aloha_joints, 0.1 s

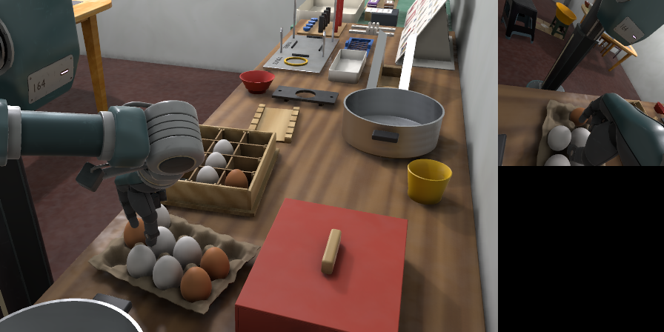R joints 106 58 -116 103 -49 85 72, 403 -200 93, 1 1 -100, -82 58 0, 25, tips 15 19 124, 15 75 125, 6 43 74, -10 40 66, -22 39 59. Torso joints 662. Base. Camera 751 -739 566, -27 82 -50, 95 31 0
[1.844, 1.012, -2.025, 1.803, -0.847, 1.483, 1.250, 0.26, 0.015, 0.019, 0.124, 0.015, 0.075, 0.125, 0.006, 0.043, 0.074, -0.010, 0.040, 0.066, -0.022, 0.039, 0.059, 0.662, 0.000, 0.000, 0.000]

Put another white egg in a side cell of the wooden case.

[1.835, 1.022, -2.032, 1.789, -0.862, 1.497, 1.228, 0.26, 0.015, 0.019, 0.124, 0.015, 0.075, 0.125, 0.006, 0.044, 0.074, -0.010, 0.040, 0.066, -0.021, 0.039, 0.059, 0.662, 0.000, 0.000, 0.000]
